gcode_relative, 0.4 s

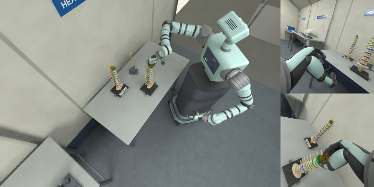R 527 -135 1100, 1 1 -100, 88 -47 0, 19, tips 11 23 104, 20 54 106, 5 55 105. L 296 270 872, 37 -85 -39, -93 -31 -20, 34, tips 13 -7 93, 13 -72 93, 5 -37 62. Base. Camera 770 593 2056, -8 -46 -89, -97 24 -4

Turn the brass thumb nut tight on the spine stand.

T1 G91 G1 X0.0 Y0.4 Z0.4 A-0.1 B0.1 C-0.1 S4.5
T2 G91 G1 X-0.1 Y-0.4 Z0.2 A0.0 B0.0 C0.0 S34.5
